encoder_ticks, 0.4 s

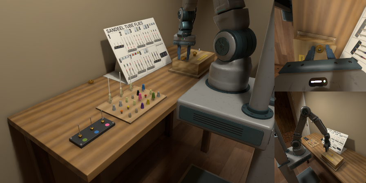R joints 28 22 -11 129 8 30 -149, 363 -235 94, 0 0 -100, 97 25 0, 37. Torso joints 562. Base. Camera -131 836 480, 54 -71 -46, -80 -60 -3
2369,2296,1926,3510,2134,2389,352,37,562,0,0,2048

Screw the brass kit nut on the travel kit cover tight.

2369,2294,1923,3512,2136,2390,358,0,562,0,0,2048
